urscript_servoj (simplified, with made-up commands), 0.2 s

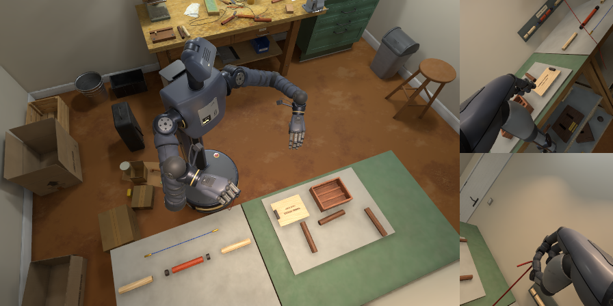R joints 67 33 3 111 53 -98 8, 554 -283 1372, 59 21 -78, 73 27 62, 0, tips 17 41 107, 19 51 108, 6 45 63, -10 43 56, -22 42 51. L joints 19 58 -6 119 87 -68 -21, 476 245 1055, 16 -20 -97, -59 77 -26, 96, tips 15 12 123, 21 -106 124, 4 -106 125, -13 -107 122, -28 -104 102. Torso joints 744. Base. Camera 739 -503 2170, -34 36 -87, 72 69 0
right: servoj([1.1671, 0.5784, 0.0460, 1.9432, 0.9282, -1.7048, 0.1316])
right: rq_move(255)
right: set_thumb([0.017, 0.041, 0.107])
right: set_index([0.019, 0.051, 0.108])
right: set_middle([0.006, 0.045, 0.063])
right: set_ring([-0.010, 0.043, 0.056])
right: set_little([-0.022, 0.042, 0.051])
left: servoj([0.3381, 1.0083, -0.1124, 2.0778, 1.5120, -1.1895, -0.3592])
left: rq_move(0)
left: set_thumb([0.015, 0.012, 0.123])
left: set_index([0.021, -0.106, 0.124])
left: set_middle([0.004, -0.106, 0.125])
left: set_ring([-0.013, -0.107, 0.122])
left: set_little([-0.028, -0.104, 0.102])
set_torso([0.744])
set_base([0.000, 0.000, 0.0000])

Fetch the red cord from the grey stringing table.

right: servoj([1.3203, 0.5804, 0.0236, 1.8658, 0.9405, -1.7357, 0.1367])
right: rq_move(254)
right: set_thumb([0.021, 0.063, 0.091])
right: set_index([0.023, 0.033, 0.093])
right: set_ring([-0.010, 0.044, 0.055])
left: servoj([0.3380, 1.0088, -0.1117, 2.0790, 1.5122, -1.1897, -0.3582])
set_base([0.000, 0.000, 0.0004])
